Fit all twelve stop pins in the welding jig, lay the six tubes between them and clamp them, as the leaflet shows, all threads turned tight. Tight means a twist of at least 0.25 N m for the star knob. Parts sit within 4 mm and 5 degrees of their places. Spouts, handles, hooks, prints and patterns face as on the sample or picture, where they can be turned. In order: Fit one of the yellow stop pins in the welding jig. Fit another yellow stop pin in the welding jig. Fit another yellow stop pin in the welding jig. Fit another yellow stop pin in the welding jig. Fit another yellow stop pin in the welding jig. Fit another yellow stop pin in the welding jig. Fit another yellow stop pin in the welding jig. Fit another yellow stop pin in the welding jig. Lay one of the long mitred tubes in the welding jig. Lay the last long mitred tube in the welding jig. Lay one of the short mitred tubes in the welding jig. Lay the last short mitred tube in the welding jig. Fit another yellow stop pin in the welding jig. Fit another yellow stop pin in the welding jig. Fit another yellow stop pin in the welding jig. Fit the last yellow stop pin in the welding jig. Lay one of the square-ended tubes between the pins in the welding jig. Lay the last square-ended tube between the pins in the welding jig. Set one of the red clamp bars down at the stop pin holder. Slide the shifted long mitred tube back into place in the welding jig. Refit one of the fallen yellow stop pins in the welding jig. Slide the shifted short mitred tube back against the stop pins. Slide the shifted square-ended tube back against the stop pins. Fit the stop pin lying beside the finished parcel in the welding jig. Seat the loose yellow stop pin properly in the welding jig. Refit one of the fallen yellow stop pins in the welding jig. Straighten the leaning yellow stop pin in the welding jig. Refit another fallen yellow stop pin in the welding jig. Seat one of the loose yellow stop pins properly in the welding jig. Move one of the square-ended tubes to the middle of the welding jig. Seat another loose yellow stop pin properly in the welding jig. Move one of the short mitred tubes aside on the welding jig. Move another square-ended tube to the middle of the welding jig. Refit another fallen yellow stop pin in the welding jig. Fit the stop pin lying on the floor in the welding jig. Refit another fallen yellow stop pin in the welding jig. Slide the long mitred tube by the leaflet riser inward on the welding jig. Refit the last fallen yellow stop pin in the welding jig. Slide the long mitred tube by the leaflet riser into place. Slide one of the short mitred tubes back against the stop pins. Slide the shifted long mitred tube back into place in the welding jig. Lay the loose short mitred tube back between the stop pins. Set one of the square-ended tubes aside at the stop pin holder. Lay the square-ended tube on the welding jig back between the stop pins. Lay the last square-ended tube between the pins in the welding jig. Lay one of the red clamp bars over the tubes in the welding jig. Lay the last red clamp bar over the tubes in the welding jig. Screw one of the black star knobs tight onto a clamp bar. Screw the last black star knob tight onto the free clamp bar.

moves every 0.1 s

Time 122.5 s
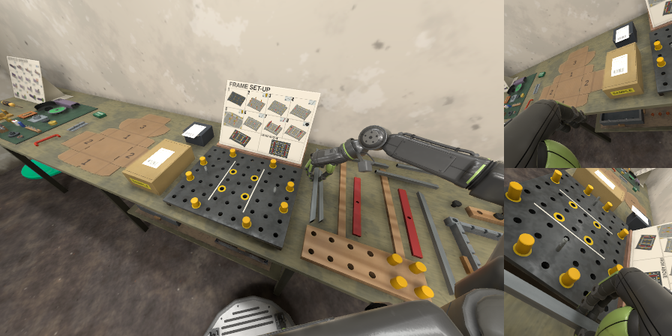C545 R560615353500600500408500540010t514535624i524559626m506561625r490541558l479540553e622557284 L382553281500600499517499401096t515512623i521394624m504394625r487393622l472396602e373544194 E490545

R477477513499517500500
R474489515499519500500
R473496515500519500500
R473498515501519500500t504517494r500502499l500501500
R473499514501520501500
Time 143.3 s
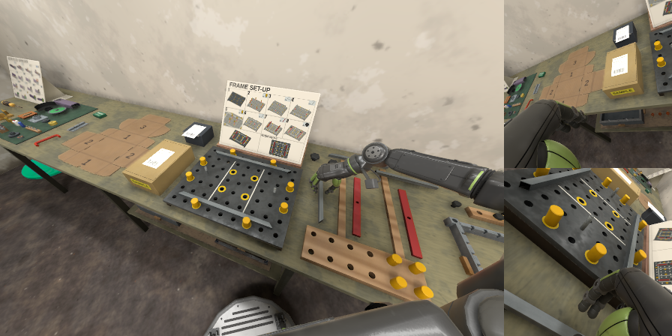C545 R568631349500600500405500532026t515526624i523567626m506567625r490540566l478539560e623558281 L382554281500600499517499401096t515512623i521394624m504394625r487393622l472396602e373544193 E490545

hold
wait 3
R501499499
hold
hold
hold
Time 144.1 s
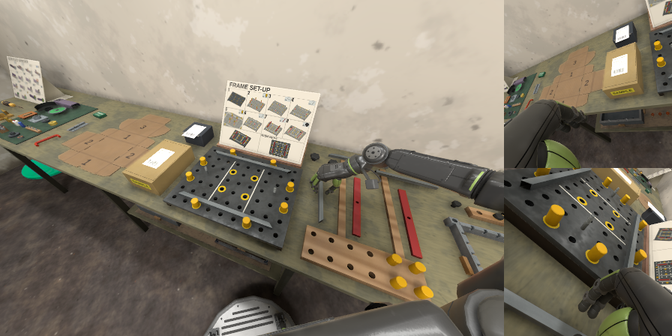C545 R568631349500600500405500532026t515526624i523567626m506567625r490540566l478539560e623558281 L382554281500600499517499401096t515512623i521394624m504394625r487393622l472396602e373544193 E490545

R501500499500499500500
R503500498500498500500
R504500498500497500500
R504499499500497500500
hold
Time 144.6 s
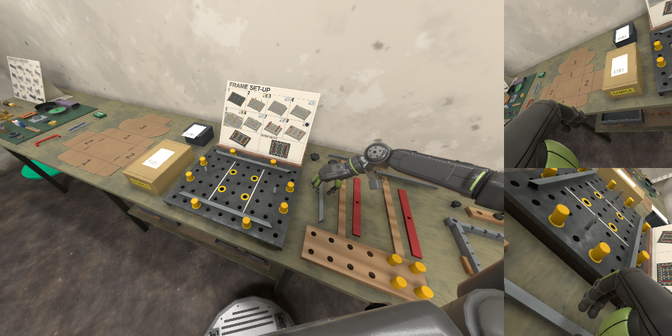C545 R570631349500600500404500529026t515526624i523567626m506567625r490540566l478539560e623558281 L382554281500600499517499401096t515512623i521394624m504394625r487393622l472396602e373544193 E490545

R501499499
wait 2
R500504500
R500509500
R500513500
R500514500
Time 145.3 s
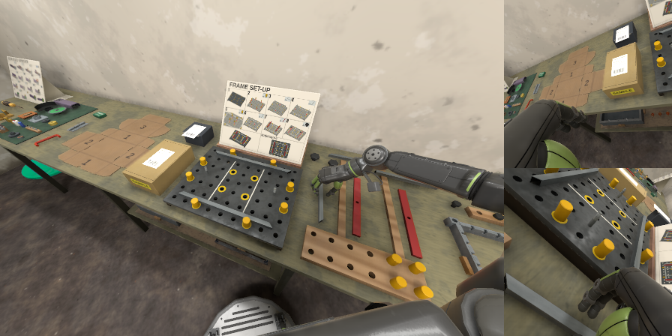C545 R570634349500600500404500528026t515526624i523567626m506567625r490540566l478539560e623559282 L382554281500600499517499401096t515512623i521394624m504394625r487393622l472396602e373544193 E490545

R500514500
R500510500500499500500
R500505500
R500501500
hold
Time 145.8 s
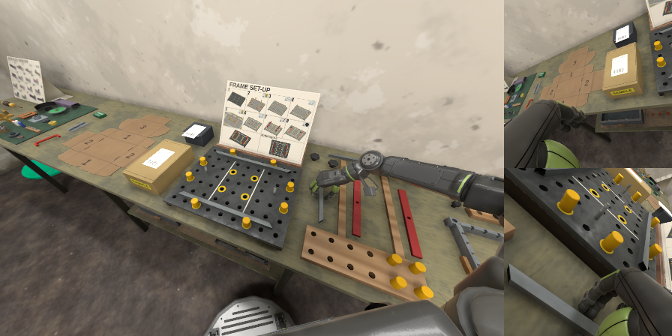C545 R570639349500600500404500527026t515526624i523567626m506567625r490540566l478539560e622561283 L382554281500600499517499401096t515512623i521394624m504394625r487393622l472396602e373544193 E490545

hold
Rt500505500i500495500m500495500
hold
Rt500505500i500494500m500495500
Rt500504500i500494500m500495500
Rt500504500i500494500m500495500
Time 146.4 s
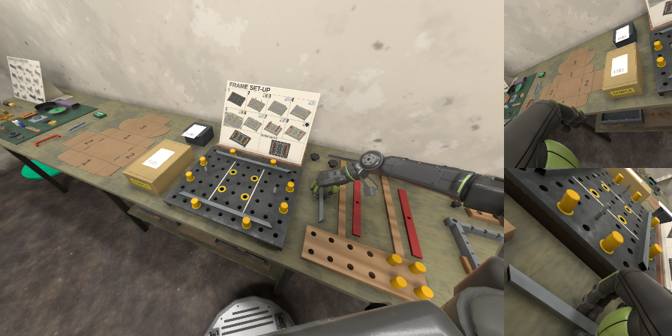C545 R570639349500600500404500527015t515532624i523561626m506562625r490540566l478539560e622561283 L382554281500600499517499401096t515512623i521394624m504394625r487393622l472396602e373544193 E490545

Rt500504500i500494500m500495500
Rt500502499i500498499m500499499
Rt501509497i499496498m500497498r500500499l501500499
Rt501516495i499494497m499495497r500500497l501500497
Rt502519494i498491497m499493497
R500495499t502517494r500500497
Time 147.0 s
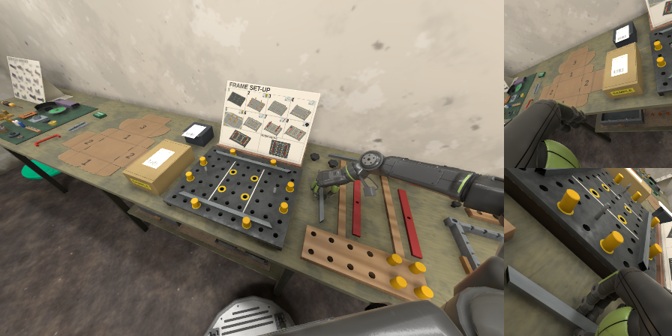C545 R570639349500600500404500527011t515533624i524559625m506559625r490540564l479539558e622561283 L382554281500600499517499401096t515512623i521394624m504394625r487393622l472396602e373544193 E490545

R500486499m500492497r500500497l501500497
R500473500
R500461501i499490496r500500497e505486494
R500455500r500500497l500500498
R500452500
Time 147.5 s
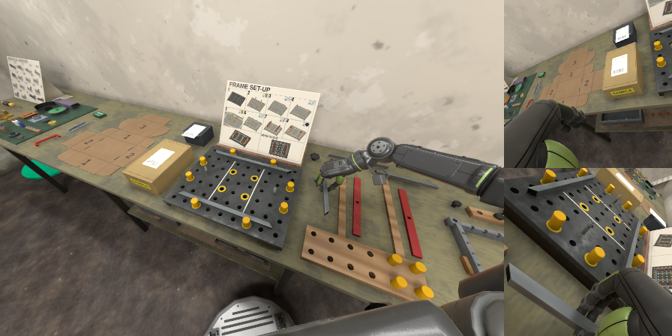C545 R570624349500600500404500527010t515534624i524558625m506559625r491540560l480539554e624556280 L382553281500600499517499401096t515512623i521394624m504394625r487393622l472396602e373544194 E490545

R496452500500501500500i498491497m499492496r500501497l500501498
R490454502
R477464505499503500500
R460480509499506500500r499501499l500501499
R449492512500508500500
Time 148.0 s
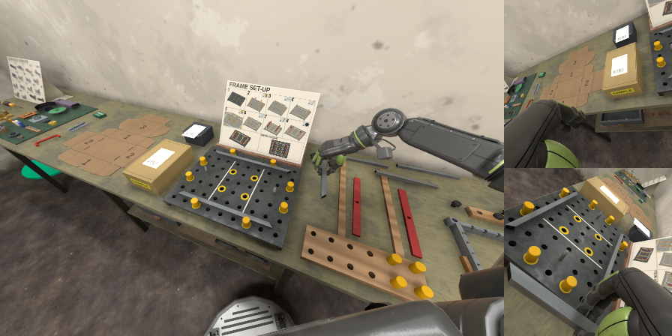C545 R563605351500600499405500531010t515534624i523559625m506559625r491541557l479540552e622552283 L382553281500600499517499401096t515512623i521394624m504394625r487393622l472396602e373544194 E490545

R444497513500508500500e481494529
R444498512500508501500r500501499l500501499e477490531
R445498511501508501500
R446499511501508500500
R445499512500508500500
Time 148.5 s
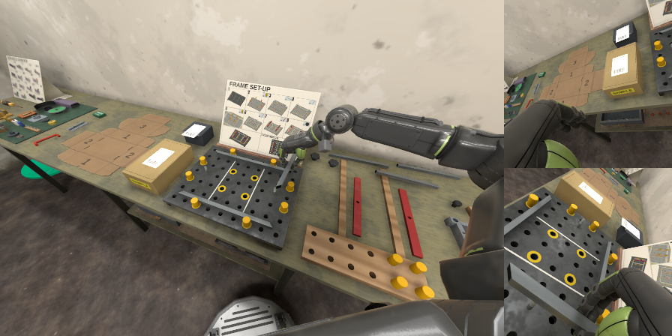C545 R531604358500600499411500546010t515534624i523559625m506559625r490542556l478542551e610548300 L382553281500600499517499401096t515512623i521394624m504394625r487393622l472396602e373544194 E490545

R445499512500509500500
R445498512501509500500e458491530
R446498512501508501500e456490527
R448498511501508501500
R458503508500507500500
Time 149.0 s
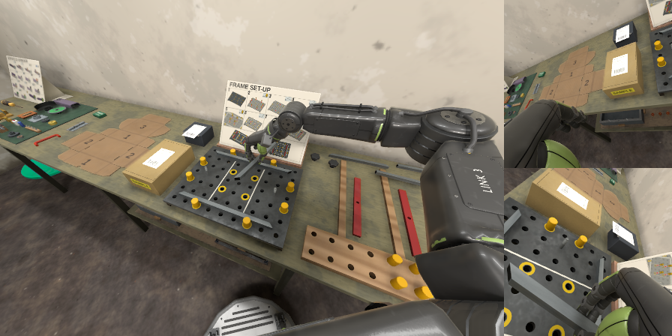C545 R501605365500600499419501559010t515534624i523559625m506559625r490542556l478542551e587545315 L382554281500600499517499401096t515512623i521394624m504394625r487393622l472396602e374544193 E490545

R476510504500504500500
R491510502
R499505500
hold
hold
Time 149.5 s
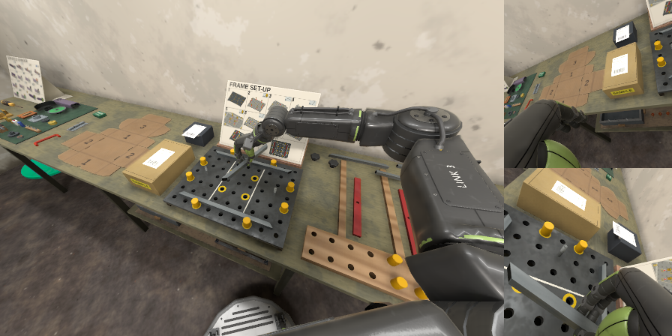C545 R494608366500600499421501561010t515534624i523559625m506559625r490542556l478542551e581546318 L383554281500600499517499401096t515512623i521394624m504394625r487393622l472396602e374544193 E490545

hold
hold
hold
R503498500
hold
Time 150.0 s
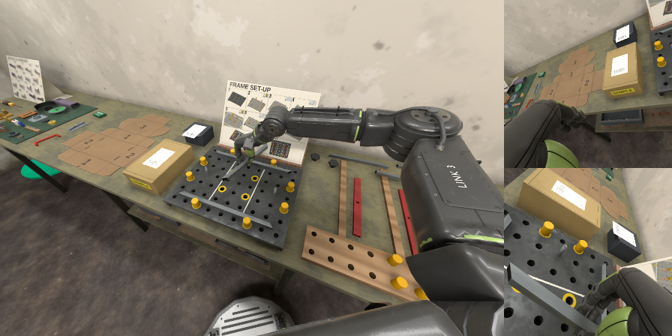C545 R495608366500600499421501561010t515534624i523559625m506559625r490542556l478542551e581546318 L383554281500600499517499401096t515512623i521394624m504394625r487393622l472396602e374544193 E490545

hold
hold
B500500501
B500500510
Rt501516495r500501500 B500500527
B500499545
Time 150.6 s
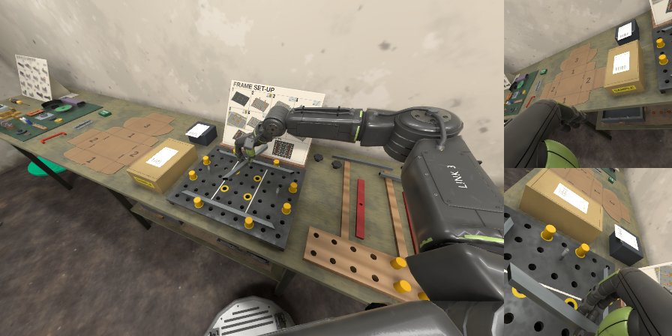C545 R495608366500600499421501561010t515534624i523559625m506559625r490542556l478542551e581546318 L383554281500600499517499401096t515512623i521394624m504394625r487393622l472396602e373544193 E490545

R500498498 B500498557
B500498562
B500498560
B500498551
B500499538
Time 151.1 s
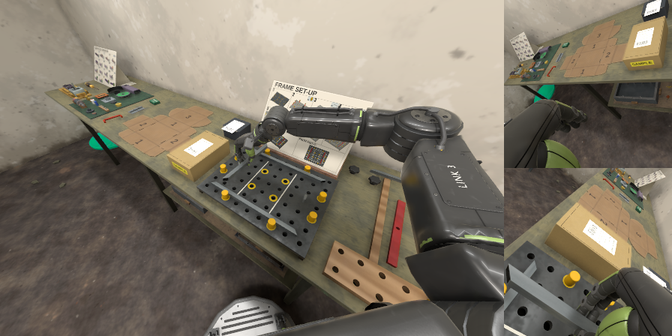C545 R495608366500600499421501561010t515534624i523558625m506559625r490543556l478542551e581546318 L383554281501600499517499401096t515512623i521394624m504394625r487393622l472396602e374544193 E490545

B500499520
hold
hold
hold
hold
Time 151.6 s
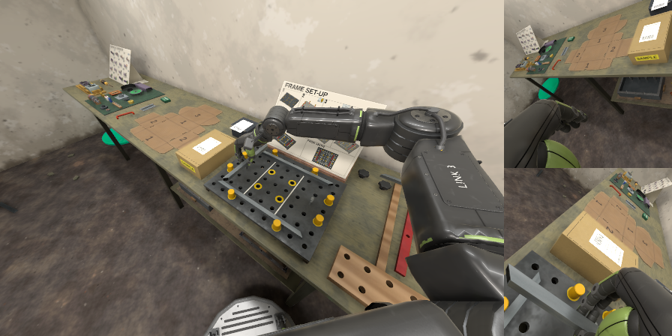C545 R495608366500600499421501561010t515534624i523558625m506559625r490543556l478542551e581546318 L383554281500600499517499401096t515512623i521394624m504394625r487393622l472396602e374544193 E490545

hold
R498499505
R495501512
R490504522
R486506530
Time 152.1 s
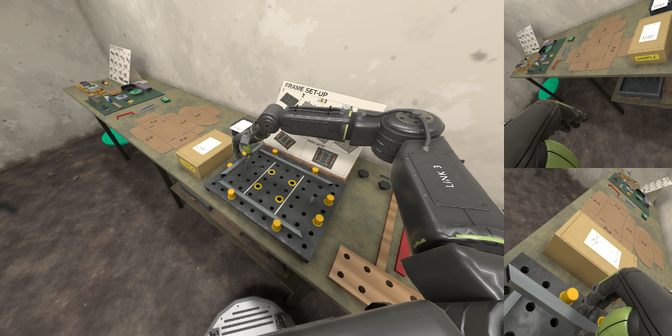C545 R491610373500600499421501561010t515534624i523558625m506559625r490543556l478542551e576548320 L382554281500600499517499401096t515512623i521394624m504394625r487393622l472396602e374544193 E490545

R486515530501501500500
R489521523
R495521512
R499515505
R501507501
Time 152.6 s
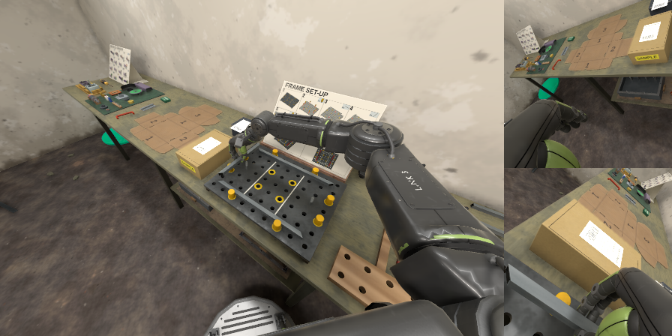C545 R487619382500600499422501562010t515534624i523558625m506559625r490543556l478542551e566556322 L383554280500600499517499401096t515512623i521394624m504394625r487393622l472396602e374544193 E490545

R501501499
hold
hold
R501501499503501500500e501495500
R501504499504501500500
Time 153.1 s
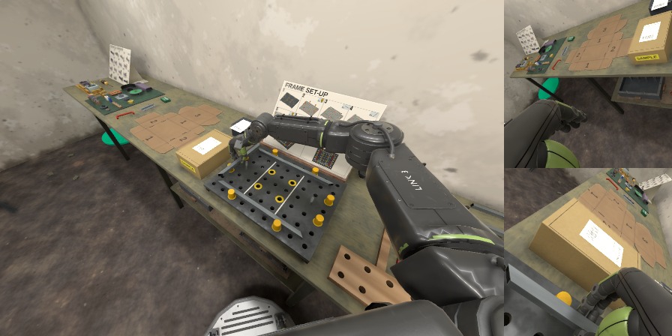C545 R487620382500600502422499563010t515534624i523558625m506559625r490543556l478542551e566556322 L383554281500600499517499401096t515512623i521394624m504394625r487393622l472396602e374543193 E490545

R500507499504501499500
R499509499
R498509499501500500500
R499508501
R500508500
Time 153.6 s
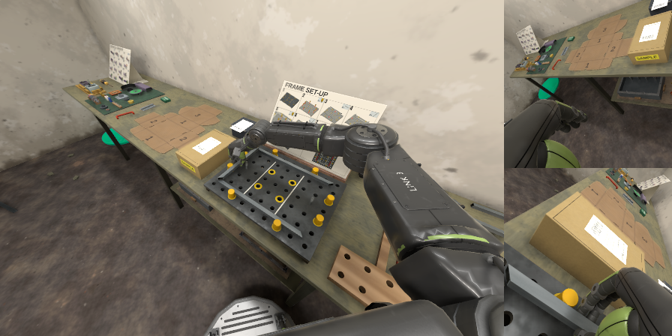C545 R486625383501600504422498563010t515533624i523558625m506559625r490543556l478542551e565557322 L383554281500600499517499401096t515512623i521394624m504394625r487393622l472396602e374544193 E490545

R501509499
R501508499
R501507500
hold
R501500499
hold
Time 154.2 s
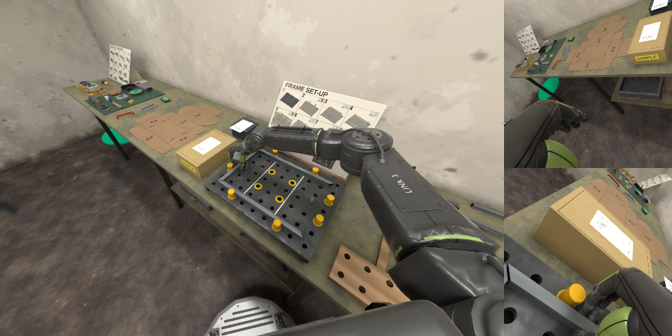C545 R486629383501600504422498563010t514534624i523558625m506559625r490543556l478542551e564560322 L383554281500600499517499401096t515512623i521394624m504394625r487393622l472396602e374544193 E490545

hold
R502500499t502513496i499493498m500494497
Rt501504499i500498499m500498499
Rt500499500i500501500m500501500
Rt500496500i500503500m500503500
Rt500494500i500505500m500505500
Rt500492500i500508499m500507499r500498503l500500503
Rt500492501i500508500m500505500r500499503l500499503
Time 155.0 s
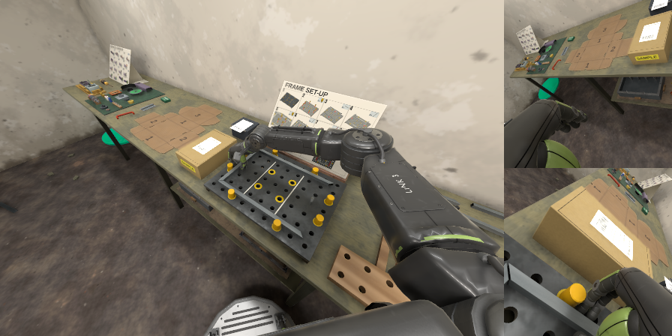C545 R486629383501600504422498563022t515529624i524565625m506566625r490542558l478541552e564560322 L383554281500600499517499401096t515512623i521394624m504394625r487393622l472396602e374544193 E490545

Rt500493501i500504500r500498507l501498506
R501498499r500500504l500499503
R501491499t501494501i500499500r500500504
R502481499i500499500r500500502l500500502
R504468499t501502500i500499500e505480501
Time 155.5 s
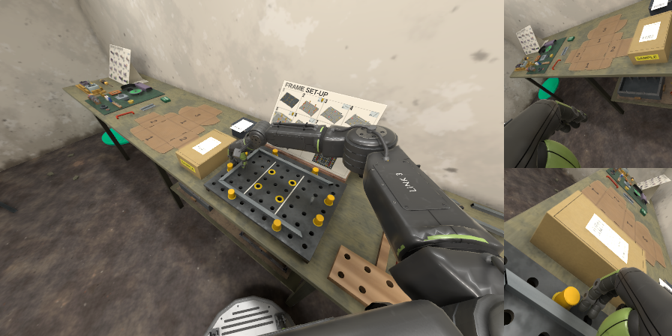C545 R487624382501600504422498563030t515522625i524567625m506567625r490541564l478540557e565558322 L383554281500600499517499401096t515512623i521394624m504394625r487393622l472396602e374544193 E490545

R509460496500502500500t500504500r500500502
R522464489500506500500r500500502l500500502
R538476483500510500500r500499501
R548488479500512501500t500501500r500499501
R551496477499512501500l501499501
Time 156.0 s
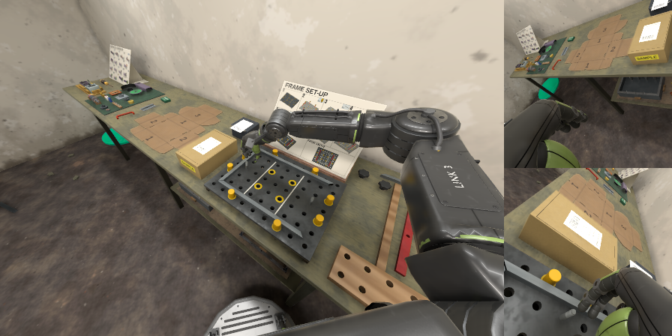C545 R503611375501600505433497574026t515526625i524567625m506567625r490540566l478540559e581547318 L383554281500600499517499401096t515512623i521394624m504394625r487393622l472396602e374544193 E490545

R552499477499512500500
R552500477499513500500e543494476
R552500477499513500500
R552499476499513500500
R553499477499513500500
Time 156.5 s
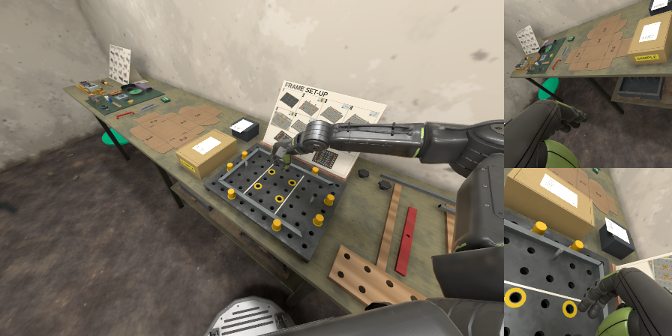C545 R530611363501600504452498588026t515526625i524567625m506567625r490540566l479539560e604545304 L382553281501600499517499401096t515512623i521394624m504394625r487393622l472396602e373544194 E490545

R553500479499513500500
R553500481499513500500
R554499483499513500500
R555499486499513500500e527504460
R556499488499513500500
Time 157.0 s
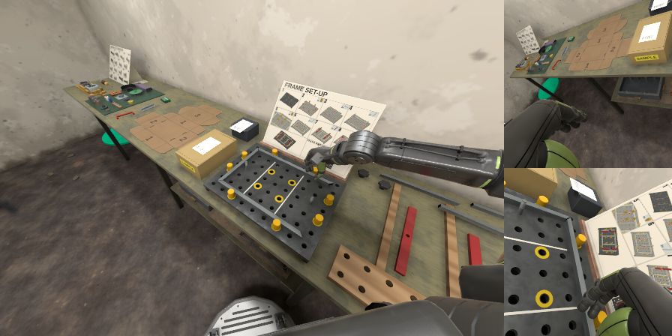C545 R559611354502600502475498597026t515526625i524567625m506567625r490540566l479539560e622549284 L382553281500600499517499401096t515512623i521394624m504394625r487393622l472396602e373544194 E490545

R556500490499513500500
R556500492499513500500
R556500495499513500500
R556500498500513500500
R556500500500513500500
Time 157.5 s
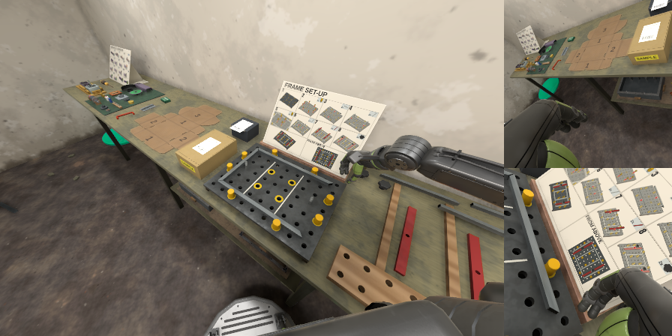C545 R589611351501600501499499600026t515526625i524567625m506567625r490540566l479539560e630554264 L382553281500600499517499401096t515512623i521394624m504394625r487393622l472396602e373544194 E490545

R556499502500513500500
R556499505499513500500
R556500507499513500500
R555500509500512500500
R554499510500512500500
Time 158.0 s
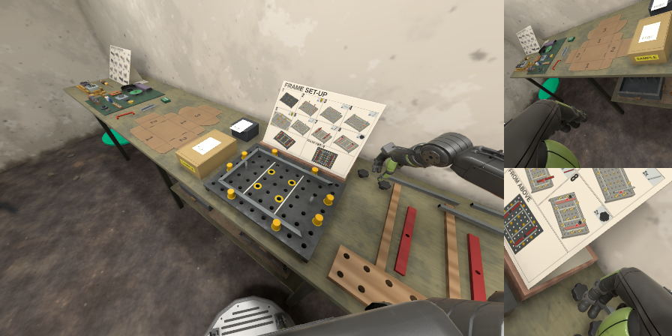C545 R619611354500600500522500598026t515526625i524567625m506567625r490540566l479539560e632555256 L382553281500600499517499401096t515512623i521394624m504394625r487393622l472396602e373544194 E490545

R555499511500513500500
R554500512500513500500
R554499512500512499500
R554499512500512499500
R554502511500512500500
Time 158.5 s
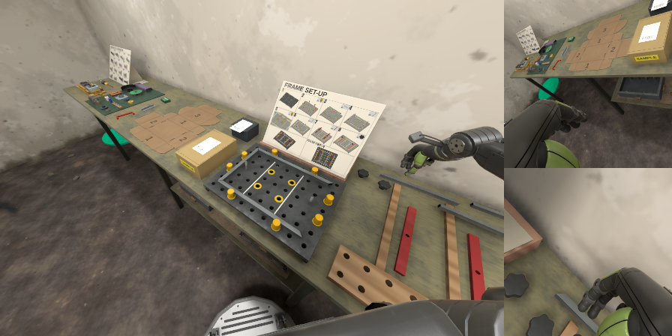C545 R648612360500600499544501590026t515526625i524567625m506567625r490540566l479539560e630554262 L382553281500600499517499401096t515512623i521394624m504394625r487393622l472396602e373544194 E490545

R551505511501511500500
R545513510500510499500e491495527 Le501500500
R537522509500509499500
R527528507501507499500
R517536503500504499500
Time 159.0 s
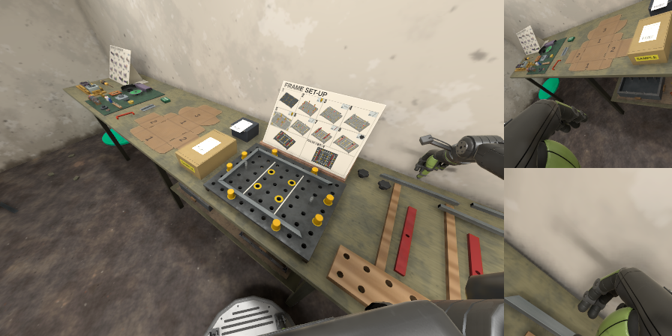C545 R668623364500600500557501582026t515526625i524567625m506567625r490540566l479539560e626554276 L382553281500600499517499401096t515512623i521394624m504394625r487393622l472396602e373544193 E490545

R508531501
R503522500500501500500
R500511500
hold
R499499499
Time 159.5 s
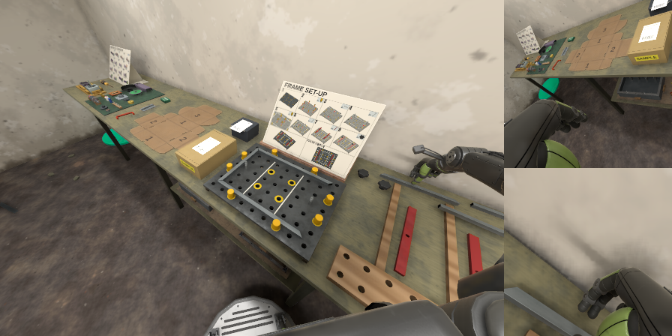C545 R669631364500600499558501581026t515526625i524567625m506567625r490540566l479539560e623557281 L382553281500600499517499401096t515512623i521394624m504394625r487393622l472396602e373544194 E490545

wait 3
R499499500
R498499500
hold
R499498500
hold
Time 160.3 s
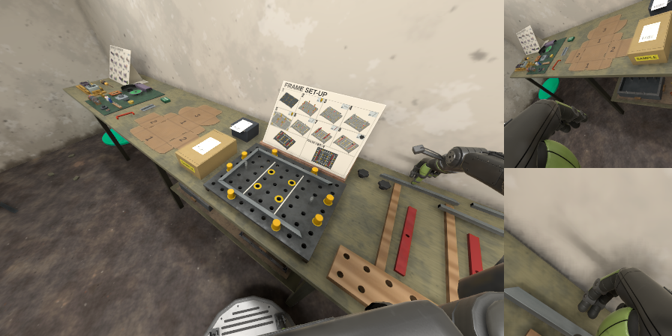C545 R669631364500600499558501581026t515526625i524567625m506567625r490540566l479539560e623557281 L382553281500600499517499401096t515512623i521394624m504394625r487393622l472396602e373544194 E490545

hold
R499503499
R499508499
R499512499
R500514499
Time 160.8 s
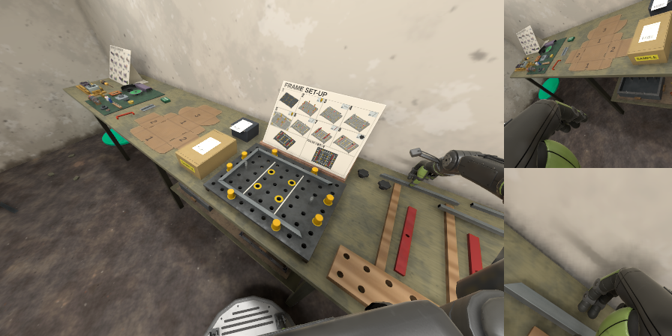C545 R669635364499600499558501581026t515526625i524567625m506567625r490540566l479539560e623559282 L382553281500600499517499401096t515512623i521394624m504394625r487393622l472396602e373544194 E490545

R500513499
R499509500
R499504500
R500501499
hold
hold
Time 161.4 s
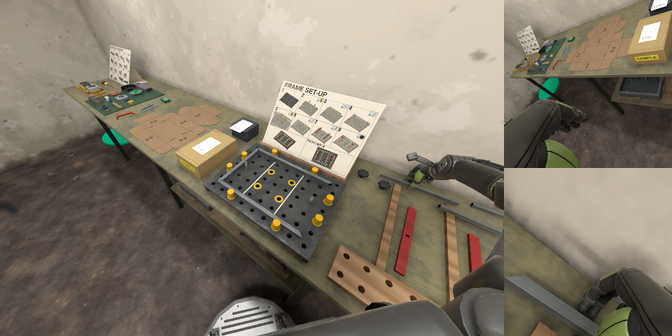C545 R669639364500600499558501581026t515526625i524567625m506567625r490540566l479539560e622561283 L382553281500600499517499401096t515512623i521394624m504394625r487393622l472396602e373544194 E490545

Rt500506500i500495500m500495500
hold
Rt500506500i500495500m500495500
Rt500506500i500495500m500495500
Rt500506500i500495500m500495500
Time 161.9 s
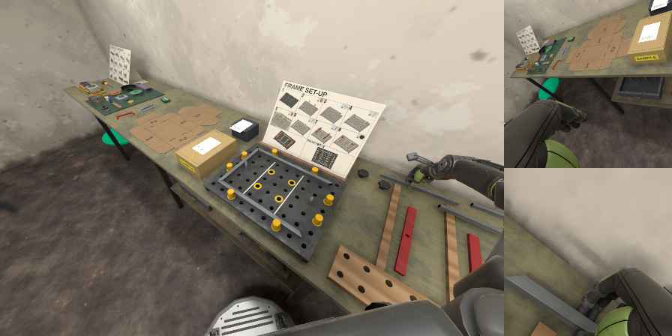C545 R669639364500600499558501581013t515533625i524561626m506561626r490540566l479539560e622561283 L382553281500600499517499401096t515512623i521394624m504394625r487393622l472396602e373544194 E490545

Rt500506499i500495500m500495500
Rt500506498i499498499m500498499
Rt501513495i499495498m500496497r500500498l500500498
Rt501519493i498493497m500493496r500500497l500500497
Ri499492497l501500497
R499494500t501518494i499491497m499491497r500500497l501500497
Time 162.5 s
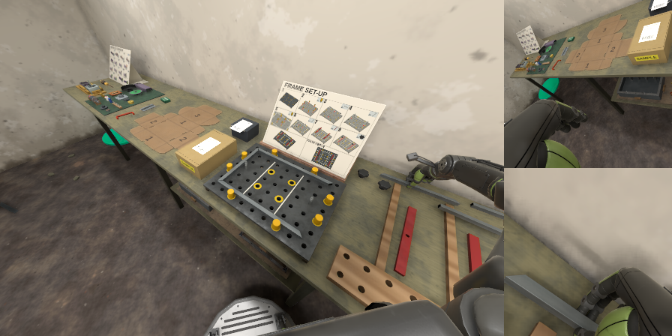C545 R669639364500600499558501581010t515535624i523560626m507560625r491540563l479539557e622561283 L382553281500600499517499401096t515512623i521394624m504394625r487393622l472396602e373544194 E490545

R499487500m499491496r500500497
R500476500l500500497
R500464499t502518494r500500497
R499456499
R499454499r499500497l500501498e507484486
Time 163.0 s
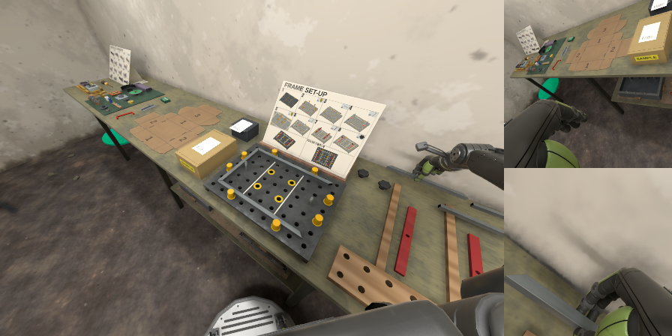C545 R669628364500600499558501581010t515535625i524559625m506560625r491540560l479539554e625555278 L382553281500600499517499401096t515512623i521394624m504394625r487393622l472396602e373544193 E490545

R493457498500497500500
R482461494500493500500
R470472490500489500500r500501499l500501499
R459484486500485500500
R453495484500482500500
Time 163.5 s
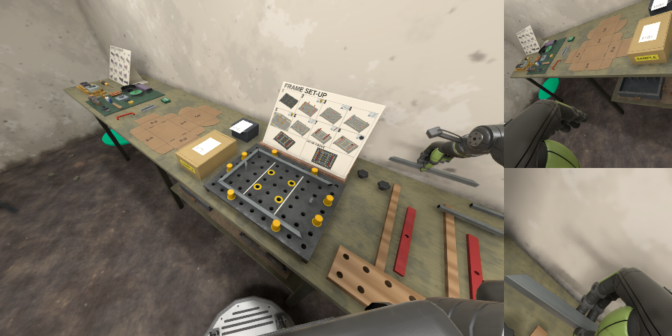C545 R658610360500600500546500589010t515535625i524559625m506560625r490540557l478540552e630553265 L382554281500600499517499401096t515512623i521394624m504394625r487393622l472396602e373544193 E490545

R451498484500481500500i498491497r500501499l500501499e506510471
R451500484500481500500e504510475
R450500484500481501500e502509479
R450499484500481501500r500502499e502506482
R451499484499482500500e501506486
